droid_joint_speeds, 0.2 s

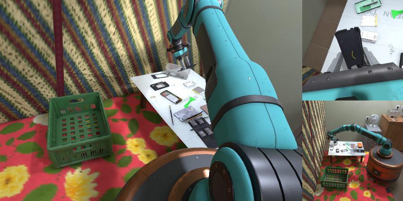R joints 28 73 50 -30 80 -46, 879 -571 338, -51 -28 -81, -48 88 0, 62. Camera 41 235 903, 66 -43 -62, -48 -87 10

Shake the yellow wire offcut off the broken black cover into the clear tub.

[-0.05, 0.15, -0.23, -0.18, 0.33, 0.04, 0.52]
